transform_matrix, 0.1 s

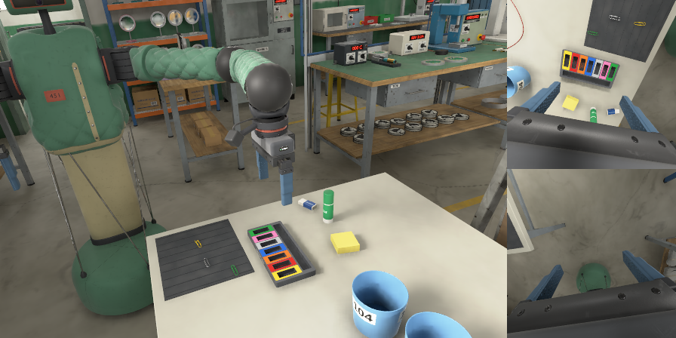R 815 -157 228, 0 0 -100, 0 -100 0, 110. L 1034 394 175, 0 0 -100, -100 8 0, 110. Camera 1589 117 539, -82 34 -46, 42 90 -8
right matrix: 1.000 0.000 -0.002 0.815 0.000 -1.000 -0.002 -0.157 -0.002 0.002 -1.000 0.228; gripper: 0.110
left matrix: -0.076 -0.997 0.003 1.034 -0.997 0.076 -0.001 0.394 0.000 -0.003 -1.000 0.175; gripper: 0.110

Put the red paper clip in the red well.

done
